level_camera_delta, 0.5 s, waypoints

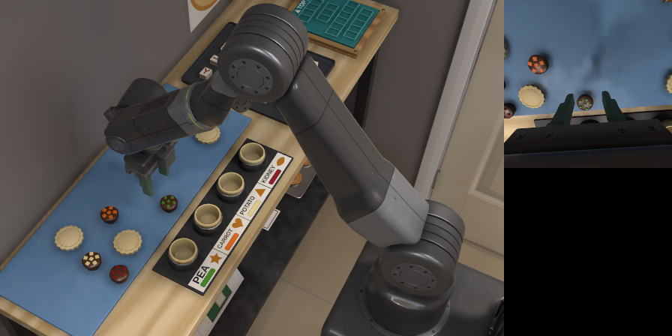R -195 1156 860, -1 100 1, 48 0 88, 47. Base. Camera 1226, 0 79 61, 100 0 0

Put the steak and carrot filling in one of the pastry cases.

R411510455499500499500
